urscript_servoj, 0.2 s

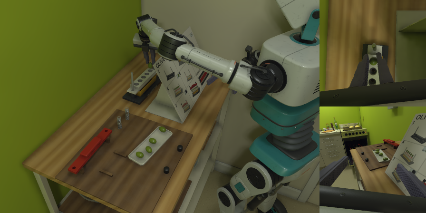R joints 6 1 -29 122 74 -78 143, 275 145 157, -17 97 -16, 97 13 -21, 128. L joints 106 35 -119 57 -56 65 -37, 655 268 126, 22 -26 -94, -76 -65 0, 20. Torso joints 379. Base. Camera -406 949 885, 63 -44 -64, -56 -83 2
servoj([0.1073, 0.0192, -0.5049, 2.1223, 1.2933, -1.3668, 2.4873]) # right
rq_move(0) # right
servoj([1.8507, 0.6070, -2.0809, 0.9884, -0.9772, 1.1271, -0.6384]) # left
rq_move(215) # left
set_torso([0.379])
set_base([0.000, 0.000, 0.0000])

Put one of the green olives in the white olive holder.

servoj([1.8468, 0.6110, -2.0807, 0.9946, -0.9812, 1.1199, -0.6467]) # left
rq_move(217) # left
set_base([0.000, 0.000, -0.0002])
